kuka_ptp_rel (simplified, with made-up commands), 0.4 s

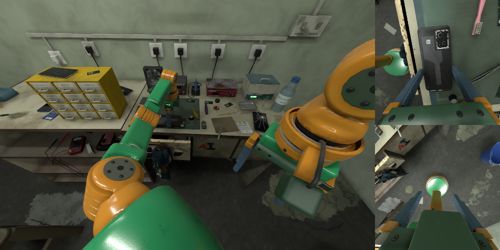R joints 125 5 -86 89 -55 97 -93, 278 20 219, 0 0 -100, 0 -100 0, 80. L joints 57 49 -14 50 33 -109 -73, 374 452 36, -5 8 -100, 75 66 2, 74. Torso joints 764. Camera 110 59 492, 48 48 -73, 71 -70 0

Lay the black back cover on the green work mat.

R: PTP_REL {A1 -0.03, A2 0.06, A3 -0.02, A4 0.01, A5 -0.02, A6 0.01, A7 -0.05}
L: PTP_REL {A1 0.15, A2 0.67, A3 0.14, A4 -0.26, A5 0.09, A6 -0.08, A7 -0.76}
L: GRIP(68.5)
